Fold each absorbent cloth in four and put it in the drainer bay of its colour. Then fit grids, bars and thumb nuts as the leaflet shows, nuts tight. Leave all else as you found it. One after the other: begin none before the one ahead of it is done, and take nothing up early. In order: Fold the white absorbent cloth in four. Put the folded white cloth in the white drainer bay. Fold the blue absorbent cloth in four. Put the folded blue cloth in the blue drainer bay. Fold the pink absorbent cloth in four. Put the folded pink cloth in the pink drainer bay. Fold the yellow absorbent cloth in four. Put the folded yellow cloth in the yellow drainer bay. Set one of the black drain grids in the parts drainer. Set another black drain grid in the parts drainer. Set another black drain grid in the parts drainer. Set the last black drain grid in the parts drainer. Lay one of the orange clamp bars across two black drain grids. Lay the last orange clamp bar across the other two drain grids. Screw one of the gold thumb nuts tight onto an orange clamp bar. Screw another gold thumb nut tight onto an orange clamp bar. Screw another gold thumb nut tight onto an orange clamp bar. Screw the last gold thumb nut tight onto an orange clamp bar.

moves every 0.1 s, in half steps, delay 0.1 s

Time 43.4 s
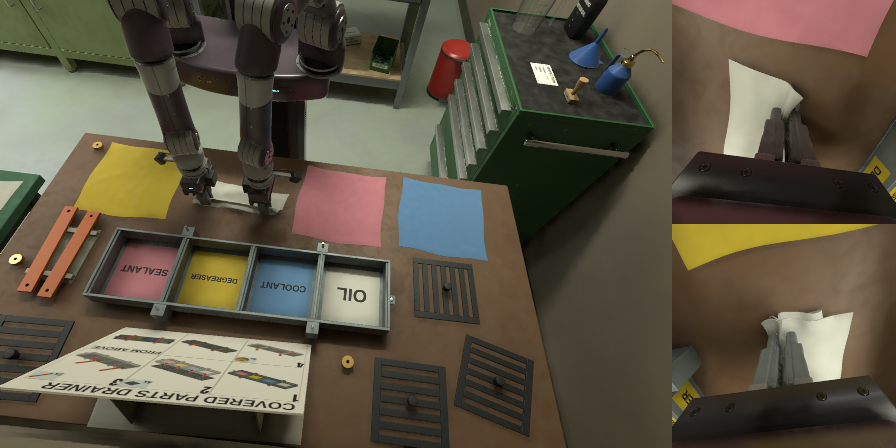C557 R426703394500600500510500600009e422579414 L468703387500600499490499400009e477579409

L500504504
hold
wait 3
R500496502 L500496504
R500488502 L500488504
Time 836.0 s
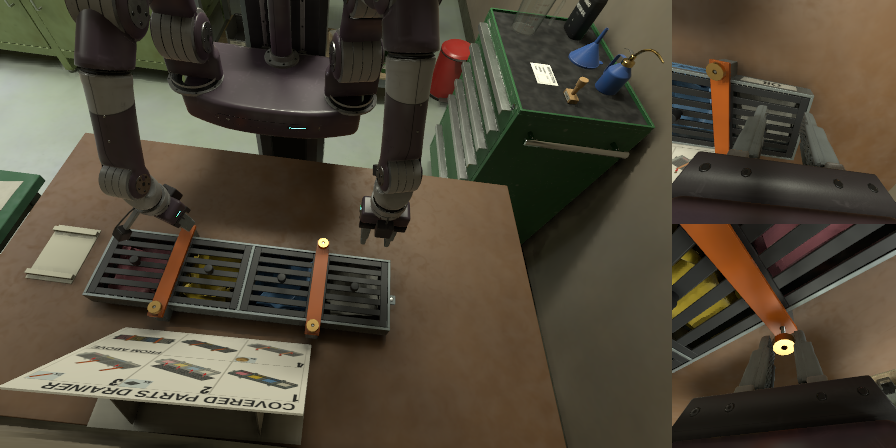C557 R423684363511597523410500544027e422571390 L537668345500600500600500491042e530551382

hold
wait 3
R500500502
R500502502
R500504502
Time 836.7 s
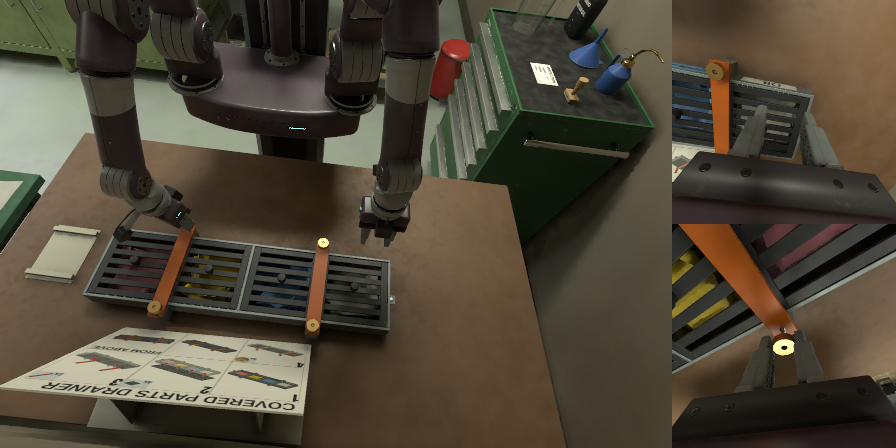C557 R423685363511597523410500544027e422572389 L537668345500600500600500491042e530551382

hold
R500504502
hold
R500504504
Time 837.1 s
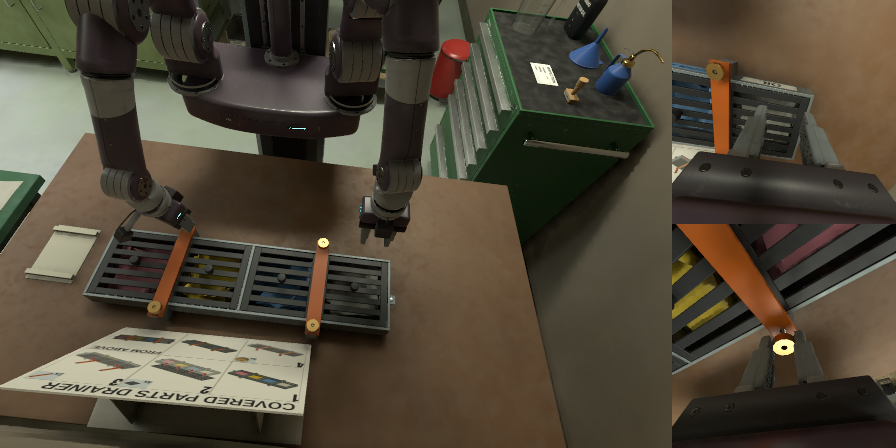C557 R423685363511597523410500544027e421573389 L537668345500600500600500491042e530551382

R500502504
hold
hold
R500500502e499498492 Le500500502
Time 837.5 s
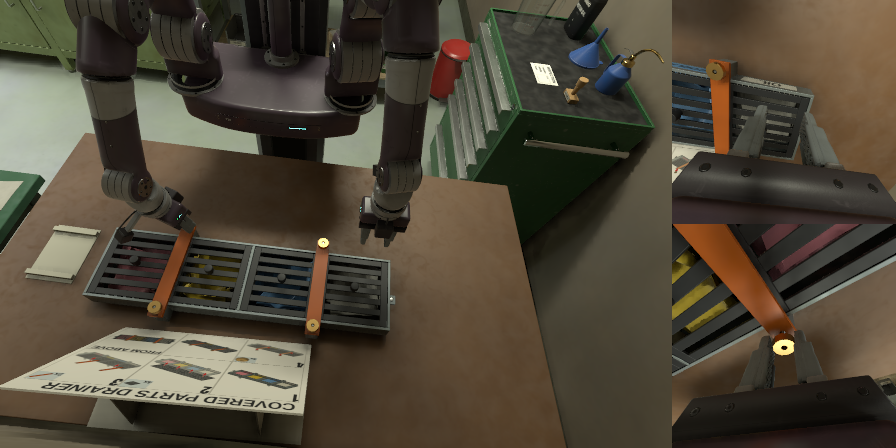C557 R423686363511597523410500544027e421573389 L537668345500600500600500491042e530551382

R500502502
R500504502
R500504502
R500504504
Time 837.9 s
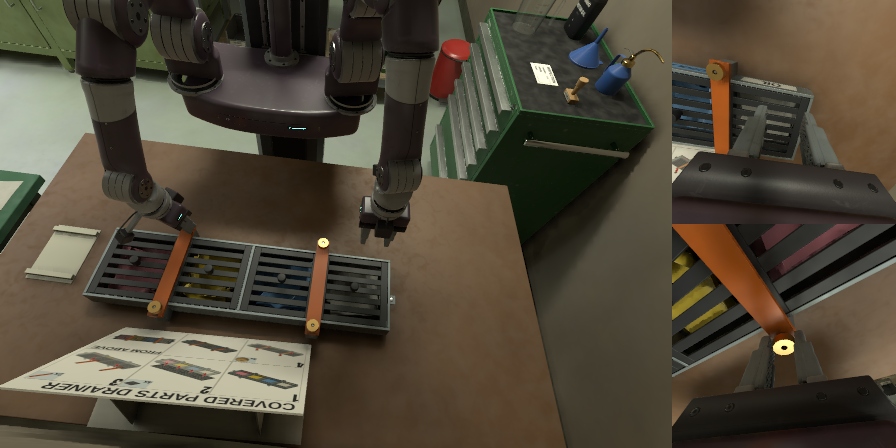C557 R423687363511597523410500544027e421573388 L537668345500600500600500491042e530551382

R500502504
R500502504
R500504504
hold
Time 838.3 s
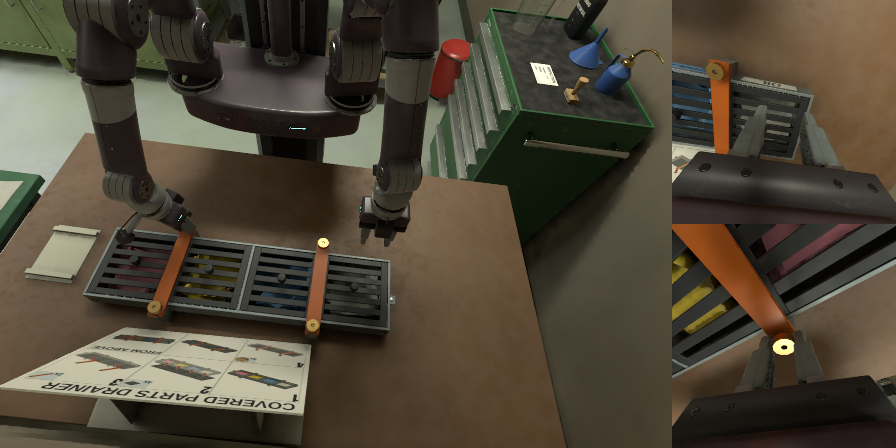C557 R423687363511597523410500544027e421573387 L537668345500600500600500491042e530551382

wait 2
R500502504
R500498504
hold
R500498504500498500515
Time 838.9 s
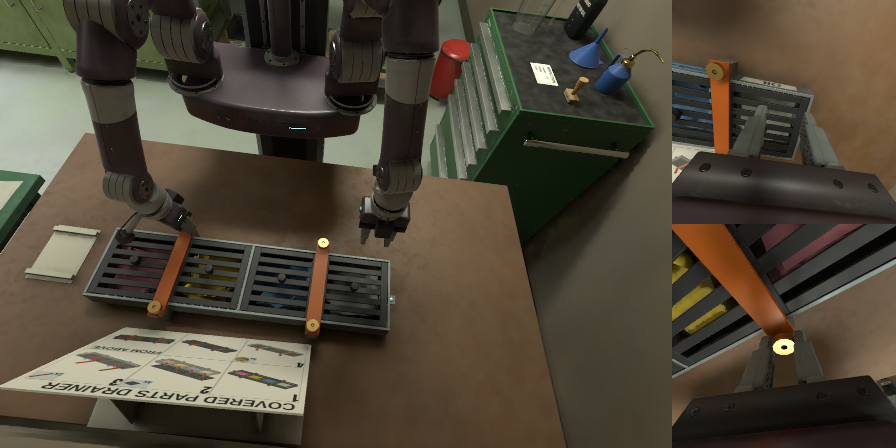C557 R423687363511597523410500544027e421573388 L537668345500600500600500491042e530551382

R500498504500498500512
hold
hold
R500500500498500500500
R500500500492498503500
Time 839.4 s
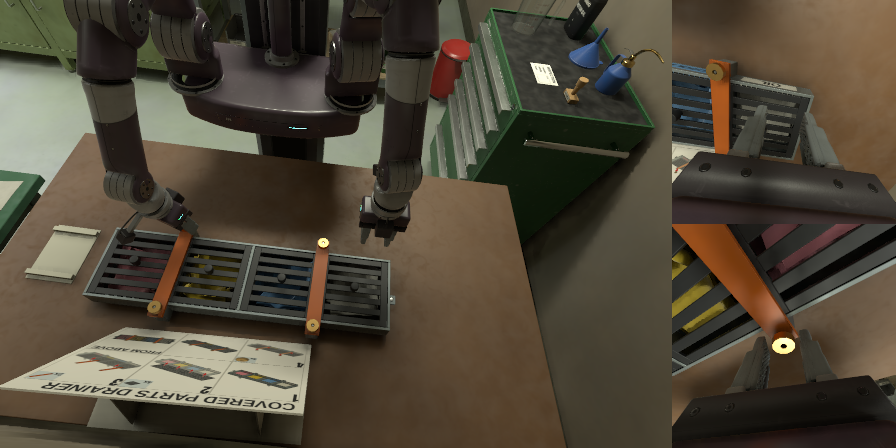C557 R423687363511597523410500543039e421573388 L537668345500600500600500491042e530551382

R500500502486494505500
R500498502484494506500
R500500502484494506500
R498500502485494508500
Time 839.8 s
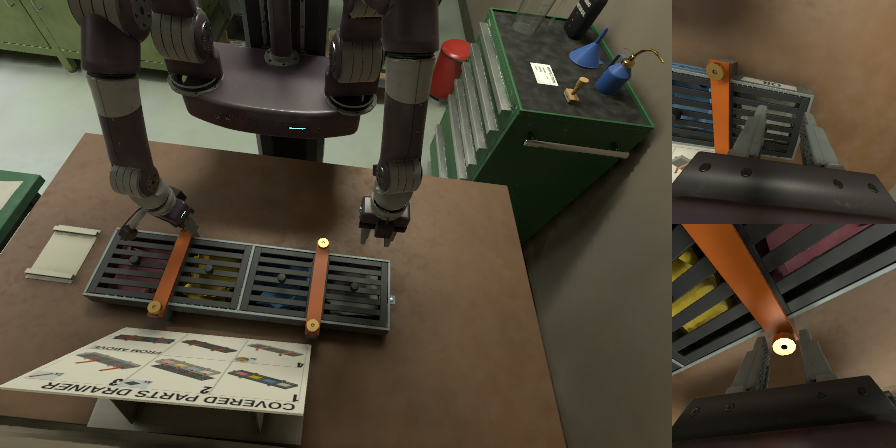C557 R423687363507599514408501540039e423571391 L537668345500600500600500491042e530551382

R498500500485492508500
R500500500485492508500
R500500502484494506500
R500498502488496503500
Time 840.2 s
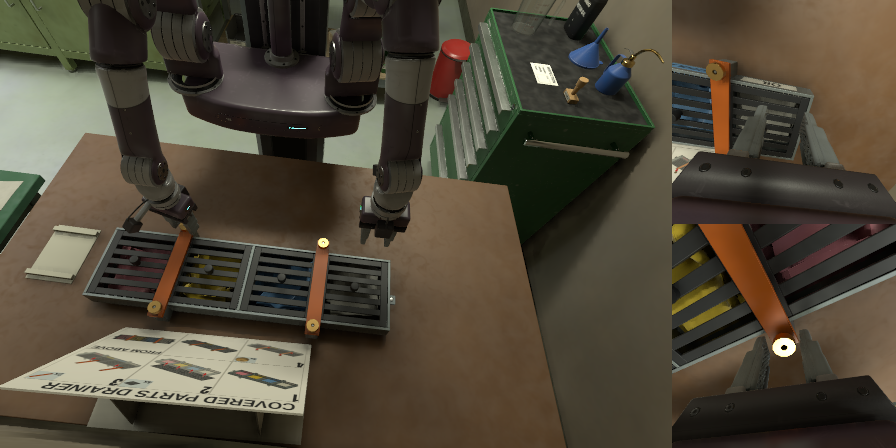C557 R423688363501600503406500535039e425569395 L537668345500600500600500491042e530551382

hold
hold
hold
hold
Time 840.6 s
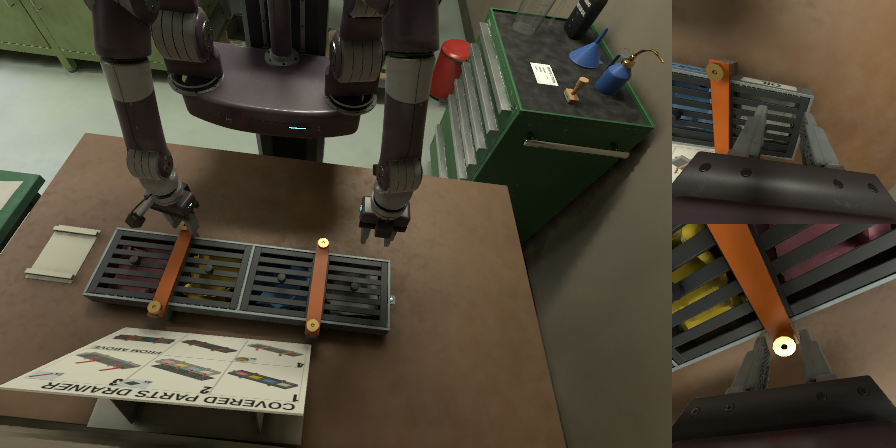C557 R423688363500600500406500533039e425569396 L537668345500600500600500491042e530551382

R500498502500500500480
hold
R498500502
hold
